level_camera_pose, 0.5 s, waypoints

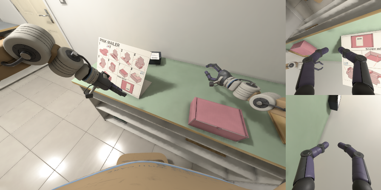R 412 372 511, -23 19 95, -23 -96 13, 24, tips 0 -21 146, 0 20 147. L -104 353 307, 53 82 22, -62 19 76, 25, tips 0 21 146, 0 -21 147. Base. Head -2 51. Camera 524, 0 78 63, 100 0 0
R603593378477519595477404513024t500500500i500500500 L474588327553582522438519576025t500500500i500500500 B500500500 E500500

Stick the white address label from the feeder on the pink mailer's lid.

R602593379477519595477404514024i500501500 L473589327553581523438520576026 B546542628
